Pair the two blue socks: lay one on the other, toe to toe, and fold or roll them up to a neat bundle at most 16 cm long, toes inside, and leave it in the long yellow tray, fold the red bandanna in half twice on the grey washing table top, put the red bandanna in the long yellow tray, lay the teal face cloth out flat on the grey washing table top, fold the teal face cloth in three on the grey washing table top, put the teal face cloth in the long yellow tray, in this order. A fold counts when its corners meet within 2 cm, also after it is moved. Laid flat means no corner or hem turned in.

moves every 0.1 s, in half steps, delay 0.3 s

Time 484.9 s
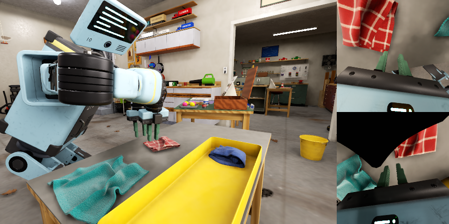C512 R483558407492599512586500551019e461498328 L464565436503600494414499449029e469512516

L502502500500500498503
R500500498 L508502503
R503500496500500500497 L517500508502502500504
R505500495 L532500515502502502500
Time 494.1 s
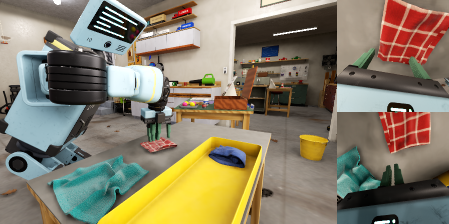C512 R486557402492599512586501551009e458498326 L486574446500600501414501448095e469515521

L500504500
hold
hold
hold
hold
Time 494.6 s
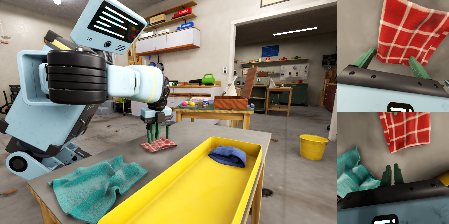C512 R486557402492599512586500551009e458498326 L486576446500600500415500448095e468516520

L498502500500500500497
hold
L498502498500500498497
L496502497
L496502497500500500496
hold
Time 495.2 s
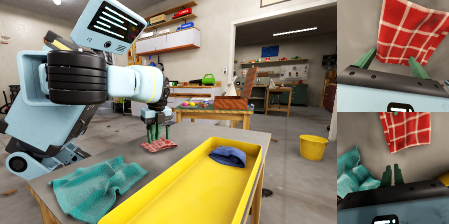C512 R486557402492599512586501551009e458498326 L486576446500600500415500448089e468516520

L498502498500500500497
L496502497
hold
hold
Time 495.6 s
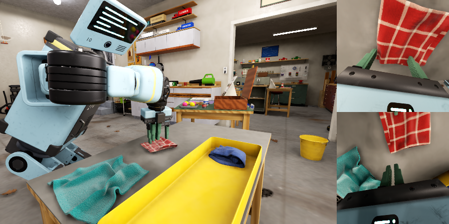C512 R486557402492599512586501551009e458498326 L485576445500600500415500448082e468516520

L498502500
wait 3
L502502500502500498505
L504502503
L504500503500500500504
L504498503
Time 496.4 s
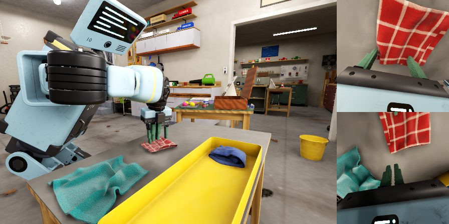C512 R486557402492599512586501551009e458498326 L485576445500600500415500448082e468517520

L504494503
L504488503
L502486502
L500486500
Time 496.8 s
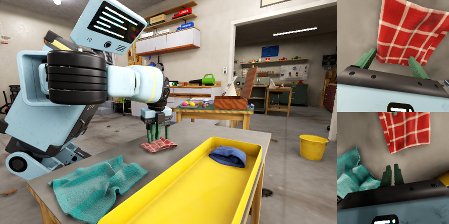C512 R486557402492599512586501551009e458498326 L485576445500600500415500448091e468516520

L496486499
L494490497
L494496497500500500497
L494498499
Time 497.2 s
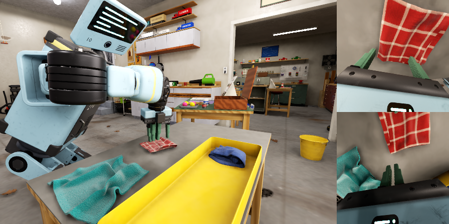C512 R486557402492599512586500551009e458498326 L486573446500600500415500447091e469515521

L496498499500500502500
hold
hold
hold
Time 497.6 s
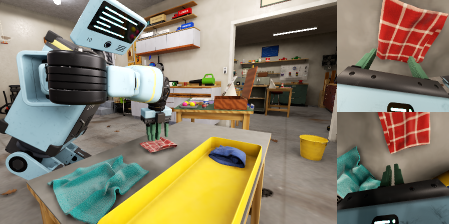C512 R486557402492599512586501551009e458498326 L484571445500600500415500448088e469515520

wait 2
L500504500
L500506500500500500497
L500508502e502496502
Re502494502 L500510502
L498512500
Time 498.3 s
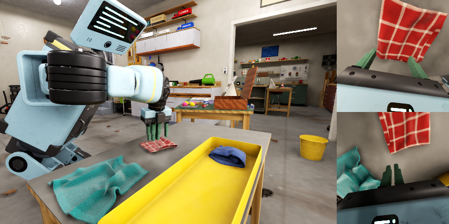C512 R486557402492599512586501551009e458498326 L484572445499600500415500448088e469515520

L496512497500500500496
L496510497
L496508497
L496506499500500500497
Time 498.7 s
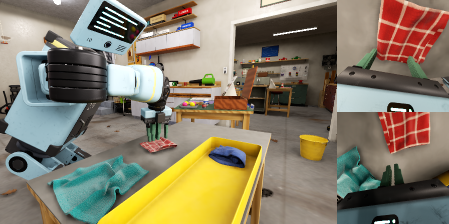C512 R486556402492599512586500551009e458497326 L484574445499600500415500448085e469515520

L498504500
hold
hold
hold
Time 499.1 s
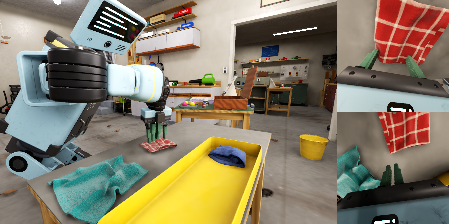C512 R486557402492599512586501551009e458497326 L483576445499600500415500448078e468516520

L500502500
L500504500500500500503
L500506500
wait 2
L500506500
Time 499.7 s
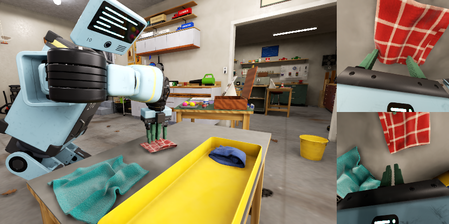C512 R486557402492599512586501551009e458497326 L483576445499600500415499448079e468516520

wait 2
L498496500
R502500500500502500504 L498484500500500498497
R509502505498512502500 L502464502500504498500
R520504513496524501507 L505448507500510500492
R535506523494542501500 L516444514500526500496
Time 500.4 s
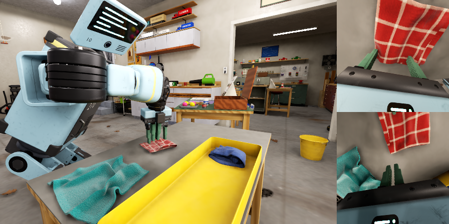C512 R486557402492599512586501551009e458497326 L483576445499600500415499448081e468516520

R542510530492558503508 L527450526500546500492
R536512531489568505500e539498540 L535456535500564500500
R524510532490572503507e533498537 L541464542500576498485
R512508530490574501500e528496532 L544468545500582498500
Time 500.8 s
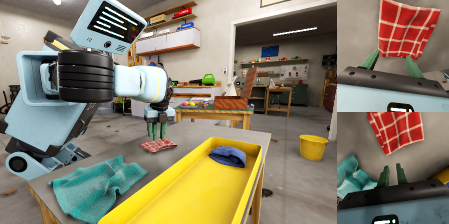C512 R489557404493599511592502539020e462498329 L484567446499600500412499453072e469511522

R500508528490574501504 L546472545500584500495
R492508525492574501500 L546478545500584500500e496478530
R486508524492574499500 L544480545500582498500e496476526
R481510520492572499500 L543484542500580498500
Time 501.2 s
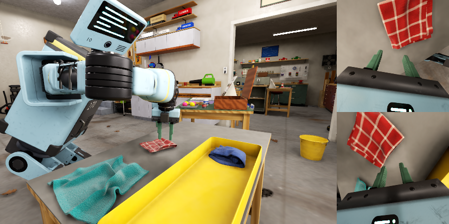C512 R496560412496600506598506481035e469497337 L493558455500600500400500509056e469504528

R477512517494566499500 L539486538500574498500
R480510511496548499500 L530490528502556500500
R487506506496530499500 L520496519502534500500
R494504503498516500500 L509498509500518500500
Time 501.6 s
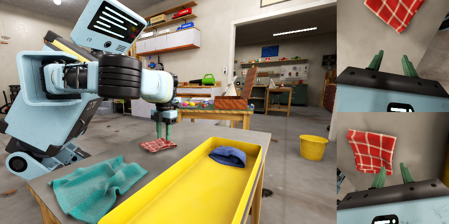C512 R493562417498600502574503433039e473498342 L503553465500600500423501564051e469500534

R496502501500508500500 L503500505500508498500
hold
L500500500500500500500
hold
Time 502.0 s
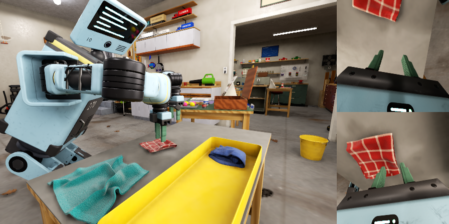C512 R490563419499600500554500416039e474499344 L507552470500600500446500584051e468499536

hold
R505524505504500503511
R511546508508500503500
R511550508509500505500
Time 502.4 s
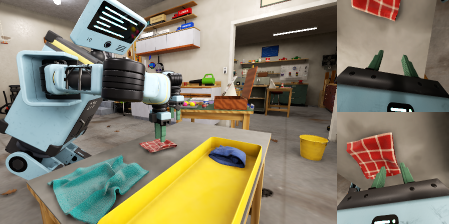C512 R490563419499600500553501415039e474499344 L508552470501600500447500585051e468499536

R507542507507500505500
R503528505506500503500e500510502
R500516500
R502506500
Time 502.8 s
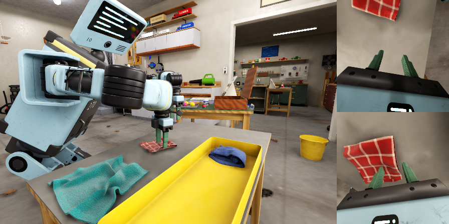C512 R491571420496600504552506415050e474504344 L508552470501600500447500585051e468500536

R500502500
hold
hold
R500504500
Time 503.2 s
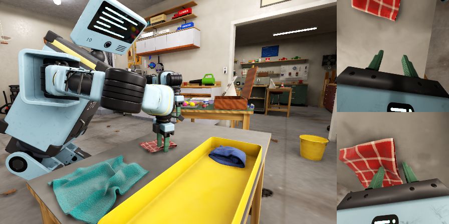C512 R492575421495600507552508415050e474505344 L507552470501600500447500585051e468500536

hold
R498504502500500500490
R497504504
R495504507500498502481
R492504511
R492502511502500500490 L500500500
R492504513502500500500
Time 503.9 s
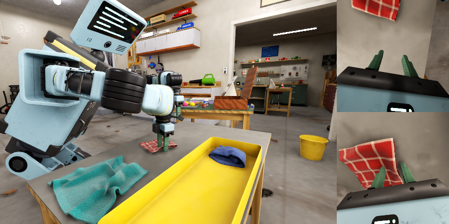C512 R492575421496600506552508415041e474505344 L507552470501600500447500585051e468500536

R492504511500500500490
R492504511
R493504509500500502494
R493504509500500502494
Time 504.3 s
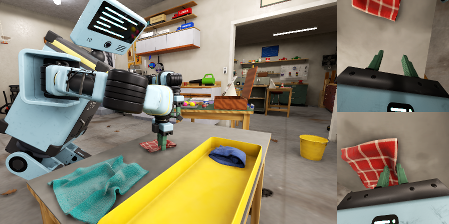C512 R491575423496600506552508415021e475506346 L507552470501600500447500585051e468500536

R495504509
R495504507
hold
hold
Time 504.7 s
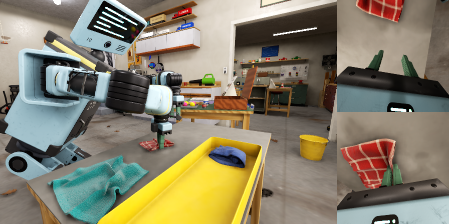C512 R489575425495600506552508415005e476506347 L507552470501600500447500585051e468500536

hold
R500506500500500500497
hold
hold
hold
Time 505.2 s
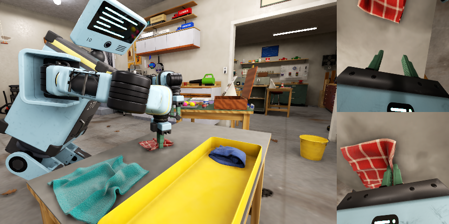C512 R489575426495600506552508415005e476506348 L507552470501600500447500585051e468500536

hold
R498496502
R498484502
R497464506
R495446509500500498500
R490436515
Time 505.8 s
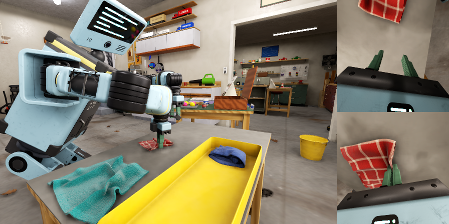C512 R488575426495600506552508415002e476506348 L507552470501600500447500585051e468500536

R487430522500498500500
R482426530502498502500e513460522
R479422537504500503500
R474424543504500503500
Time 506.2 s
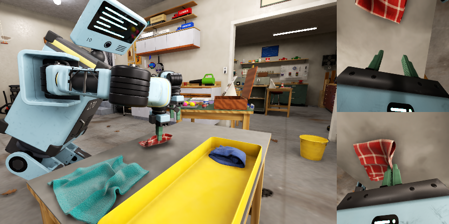C512 R488566427496600507553508415002e477502349 L507552470501600500447500585051e468500536

R469430548504500503500
R468440552505500505500
R468454556507500505500
R465470560509500505500e514482542
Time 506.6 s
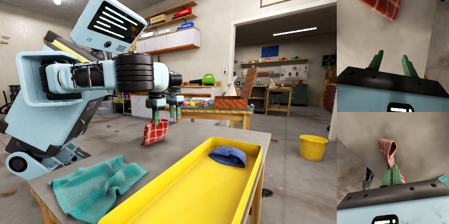C512 R482548436495599509553510416002e480494354 L507552470501600500447500585051e468499536

R466484558509500505500
R476492543507500505500
R484498528506500503500
R492500515
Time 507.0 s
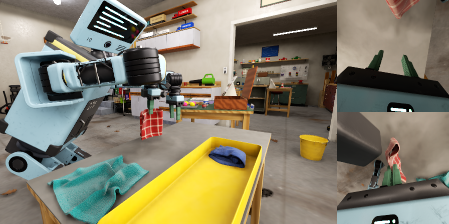C512 R475537448491599514553516417002e483489363 L507552470501600500447500585051e468499536

hold
hold
R500500500
hold
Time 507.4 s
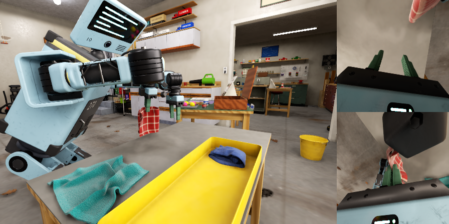C512 R471536455489598518552521417002e485489369 L507552470501600500447500585051e468499536

hold
hold
hold
hold
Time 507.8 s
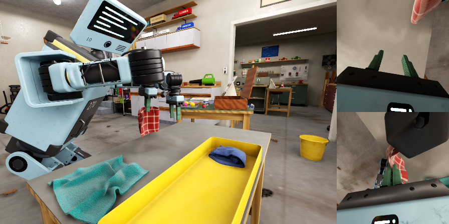C512 R471536455489598518552521417002e485489369 L507552470501600500447500585051e468499536

hold
hold
hold
hold
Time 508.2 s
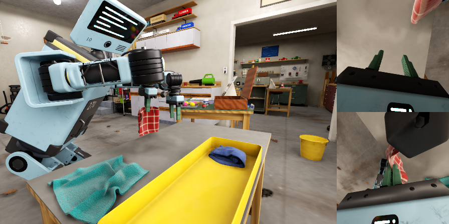C512 R471536455489598518552521417002e485489369 L507552470501600500447500585051e468499536

hold
hold
hold
hold
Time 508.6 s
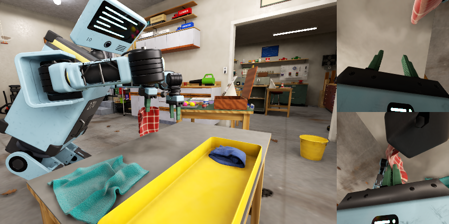C512 R471536455489598518552521417002e485489369 L507552470501600500447500585051e468499536

hold
hold
hold
hold
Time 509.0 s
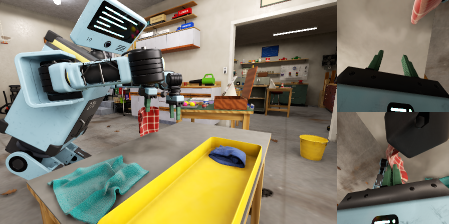C512 R471536455489598518552521417002e485489369 L507552470501600500447500585051e468499536

R500502500502500502500
R502508498505500505500
R505516493513500508500
R510526485520500513500
R513534478526500516500
R519540468526502516500
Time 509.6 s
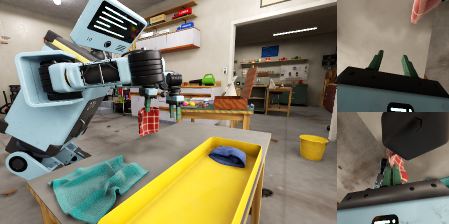C512 R471537455488597519552523418002e484490368 L507552470501600500447500585051e468499536

R524544461520502513500
R528546456515500508500
R529548454509500505500
R531550452506500503500
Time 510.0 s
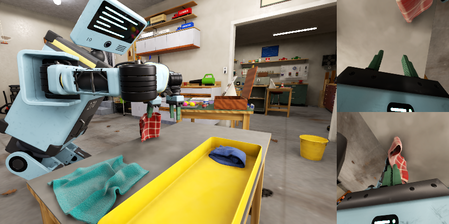C512 R474544450478591535548542423002e480501354 L507552470501600500447500585051e468499536

R531552450504500503500
R531550450e474514468
R529548450502500500500e477512475
R529544452502500500500e479510477
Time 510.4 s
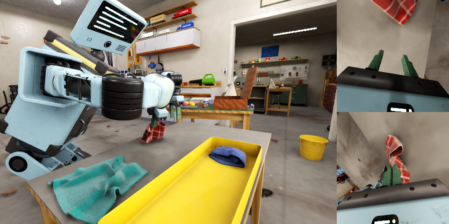C512 R480555440473586543546550427002e472509343 L507552470501600500447500585051e468499536

R529540454502500502500
R528534456
R526530459
R523522463
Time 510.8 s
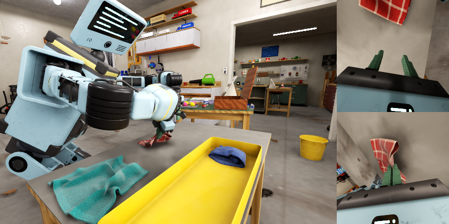C512 R487565429472585544546552428002e467512337 L507552470501600500447500585051e468500536

R519514468
R513508480
R510506487
hold
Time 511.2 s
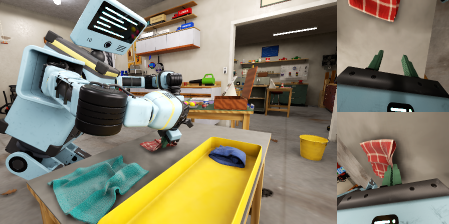C512 R493572420472585545545553428002e464514334 L507552470501600500447500585051e468500536

hold
R500500500
hold
R500500498502500500500
